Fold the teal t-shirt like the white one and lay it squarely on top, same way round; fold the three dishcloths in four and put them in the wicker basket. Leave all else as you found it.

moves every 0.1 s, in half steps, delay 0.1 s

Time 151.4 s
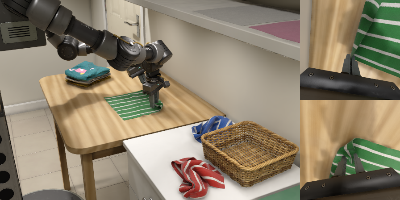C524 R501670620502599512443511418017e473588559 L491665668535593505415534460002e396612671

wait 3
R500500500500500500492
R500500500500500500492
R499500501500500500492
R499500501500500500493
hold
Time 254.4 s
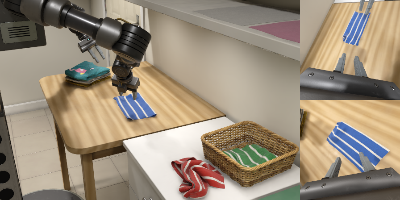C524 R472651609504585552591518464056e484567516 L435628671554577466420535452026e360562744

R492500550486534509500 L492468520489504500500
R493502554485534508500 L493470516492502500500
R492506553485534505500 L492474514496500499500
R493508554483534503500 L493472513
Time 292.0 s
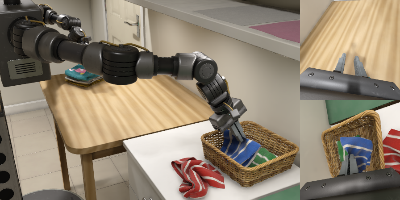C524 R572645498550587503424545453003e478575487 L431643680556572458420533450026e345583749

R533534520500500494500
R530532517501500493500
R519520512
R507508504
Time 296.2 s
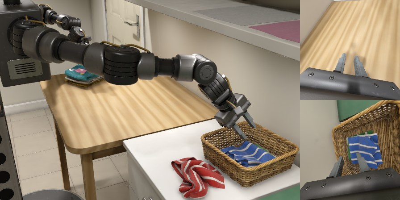C524 R578641503560579507431557455040e478575486 L431643680556572458420533450026e345583749

R489484498
hold
hold
hold
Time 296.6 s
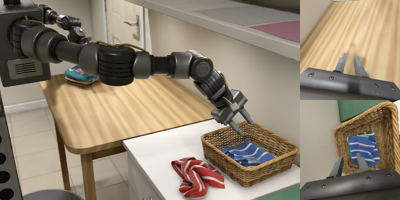C524 R576638503561579508432558455040e475574481 L431643680555572458420533450026e345583749

R487496496500496500488
R471490493500492497500
R454486485501490496500
R441486481503488494500
R431488480503484494500
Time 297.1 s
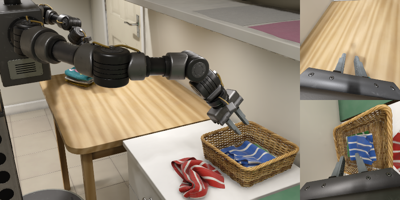C524 R571637501562578510435559452028e470573475 L431643680555572458420533450026e345583749

R427492481503482494500
R429494483503482494500
R427496481503482494500
R427500484503478494500
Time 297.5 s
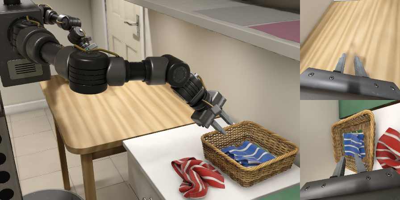C524 R557635497564575518443562446028e456572462 L431643680555572458420533450026e345583749

R426502486504472493500
R426508489505468491500
R425516490505466491500
R425522490505466491500
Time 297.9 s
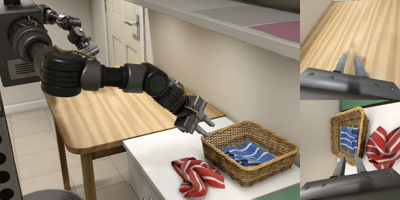C524 R543635495563571531456566439028e442569453 L431643680555572458420533450026e345583749

R427524490505466491500e450492478
R432528491507468493500e458496483
R436532490505472494500
R441538487504482496500
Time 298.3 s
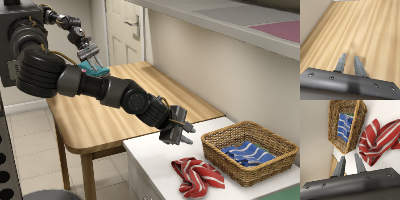C524 R528640493558566548475570433028e431567448 L431643680555572458420533450026e345583749

R446546485
R451554488 L500500500
R459554489
R469548490
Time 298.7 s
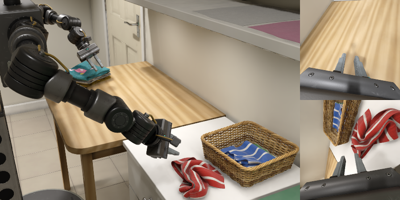C524 R517649490555564553482572433028e427566446 L431643680556572458420533450026e345583749

R477538492
R487522496
hold
hold
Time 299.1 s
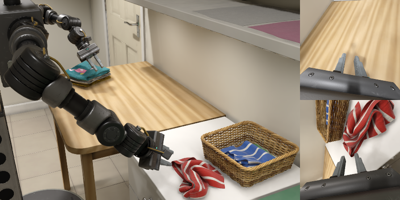C524 R512656489555564553482572433028e428567447 L431643680555572458420533450026e345583749

hold
R503502503
R507506504
R510510507501500499500
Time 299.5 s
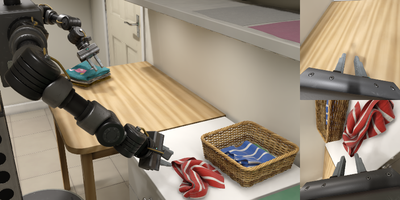C524 R513657489555564553482572433028e428567447 L431643680556572458420533450026e345583749

R514514508503500497500
R516516509503502497500
R517516511504502498500
R517516511504502498500
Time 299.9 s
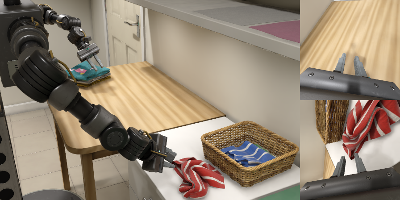C524 R515659490557562554482573434028e431569448 L431643680555572458420533450026e345583749

R517514514503500497500
R517514514503500497500
R516514515
R513514515
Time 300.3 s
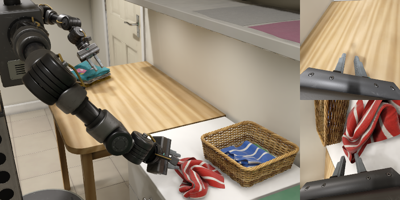C524 R519663493558560555483575436028e436571450 L431643680555572458420533450026e345583749

R513512515
R510510512
R507506510
R504502504
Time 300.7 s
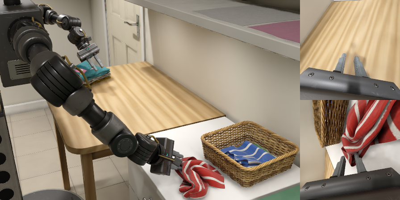C524 R521665496558560555483575436028e440574452 L431643680555572458420533450026e345583749

hold
R500500500
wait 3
R503500503
R507498507
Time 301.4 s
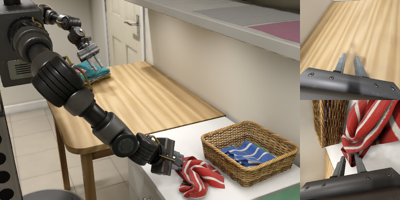C524 R522665496558560555483575436028e441574452 L431643680555572458420533450026e345583749

R509498508
R507498507
R504498504
hold
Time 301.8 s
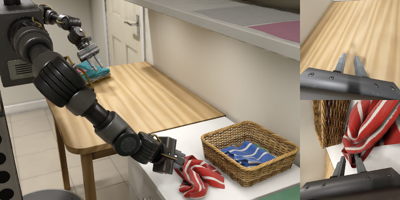C524 R523665497558560555483575436028e442574453 L431643680555572458420533450026e345583749

hold
hold
R500500503500500500485
R502498504
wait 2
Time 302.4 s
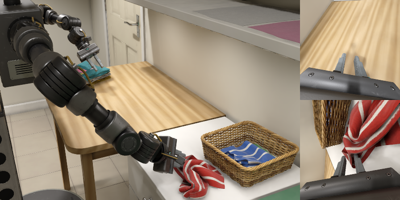C524 R524665498558560555483575436017e442574453 L431643680555572458420533450026e345583749

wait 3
R500500500500500500493
R500500500500500500493
R500500500500500500493
R500500500500500500495
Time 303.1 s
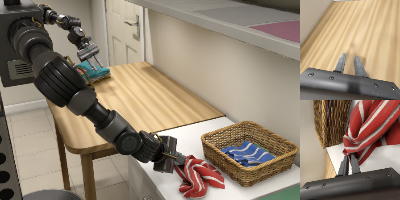C524 R524665498558560555483575436003e442574453 L431643680555572458420533450026e345583749

hold
hold
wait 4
R496484502
R493466504
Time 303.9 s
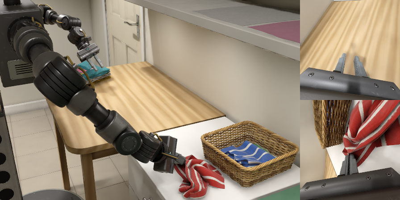C524 R524665498558560555483575436002e442574453 L431643680555572458420533450026e345583749

R486446509
R485436513
R482432519
R481436526499498499500e458484480
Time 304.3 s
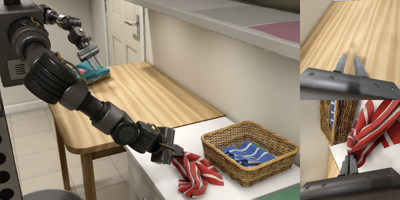C524 R522655500558560555483575436002e435570450 L431643680555572458420533450026e345583749

R481444535493488493500e467490486
R482452540487478488500e478494491
R480458547484474482500e486494495
R481464550484474482500
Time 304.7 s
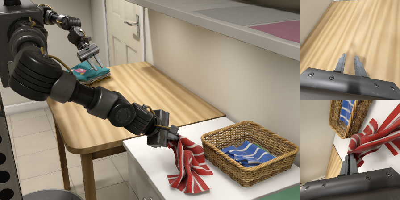C524 R518644506556560556491572431002e429568447 L431643680556572458420533450026e345583749

R486478536490482488500
hold
hold
hold
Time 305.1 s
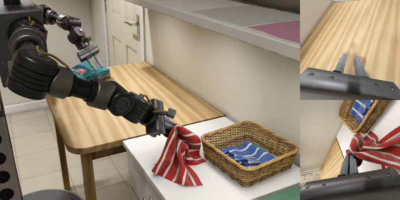C524 R515639513555560559506567426002e428567447 L431643680556572458420533450026e345583749

hold
hold
hold
hold
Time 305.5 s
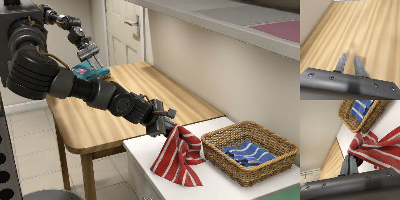C524 R515639513555560559506567426002e428567447 L431643680555572458420533450026e345583749

hold
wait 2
R491488527493488493500
R482476554487478485500
R477470572482472481500
